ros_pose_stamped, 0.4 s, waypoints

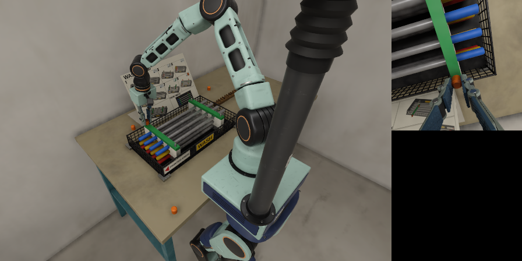R 563 62 132, 14 0 -99, -1 100 0, 20. Base. Camera -178 450 752, 55 -52 -65, -70 -71 -1
pose: {position: {x: 0.5632, y: 0.0616, z: 0.1316}, orientation: {x: -0.004, y: 0.998, z: -0.001, w: 0.069}}
gripper: {position: 0.0200}
base: {forward: 0.0000, left: 0.0000, turn_left: 0.000}

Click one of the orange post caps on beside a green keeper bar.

pose: {position: {x: 0.5636, y: 0.0610, z: 0.1215}, orientation: {x: -0.005, y: 0.998, z: 0.000, w: 0.069}}
gripper: {position: 0.0000}
base: {forward: 0.0000, left: 0.0004, turn_left: 0.000}
